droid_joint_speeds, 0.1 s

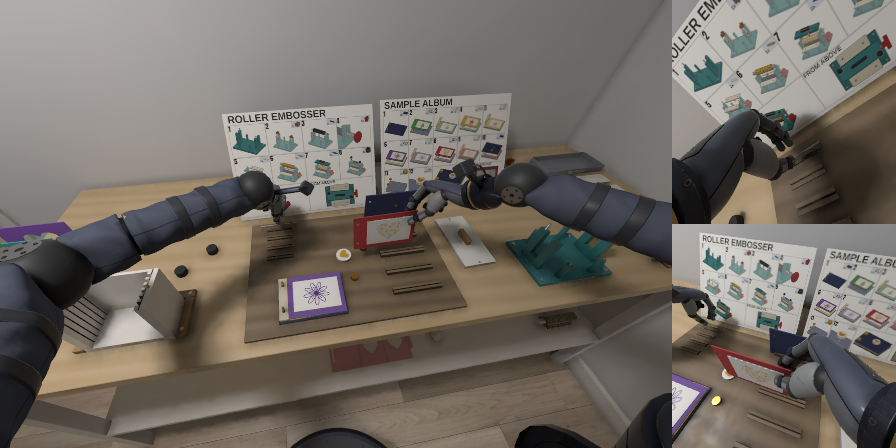R joints 70 76 -78 112 81 -38 49, 531 -262 145, 0 53 -85, 100 -1 0, 0, tips 15 40 124, 23 55 125, 6 54 125, -10 43 55, -22 42 51. L joints 76 20 -89 76 41 -63 67, 679 52 62, 7 0 -100, -100 2 -7, 12, tips 15 -33 124, 23 -60 125, 6 -61 125, -10 -40 66, -22 -39 60. Torso joints 662. Base. Head -10 46. Camera 130 -14 575, 69 -12 -72, -17 -98 0

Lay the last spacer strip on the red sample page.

[0.04, -0.23, 0.04, 0.17, -0.45, -0.17, 0.58, 1.00, 0.000, 0.000, 0.000, 0.000, 0.000, 0.000, 0.000, 0.000, 0.000, 0.000, 0.000, 0.000, 0.000, 0.000, 0.000, -0.10, -0.01, -0.02, -0.06, -0.09, 0.09, 0.03, 0.87, 0.000, 0.000, 0.000, 0.000, 0.000, 0.000, 0.000, 0.000, 0.000, 0.000, 0.000, 0.000, 0.000, 0.000, 0.000, 0.000, 0.000, 0.000, 0.00, 0.00, 0.00]
